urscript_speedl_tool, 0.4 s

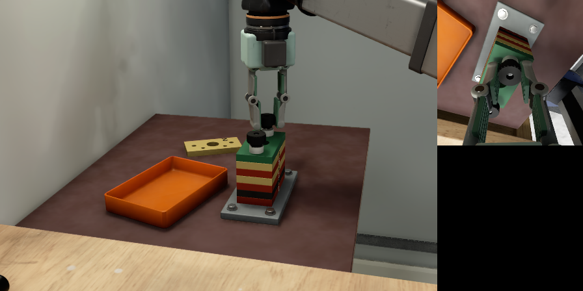R 68 279 828, 0 100 0, 99 0 17, 24. Base. Camera 399, -1 36 93, 100 3 0

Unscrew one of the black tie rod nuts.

speedl(in_tool([0.001, -0.002, 0.000, 0.00, 0.00, -0.37]), a=5)
rq_move(165)
set_base([0.000, 0.000, 0.000])
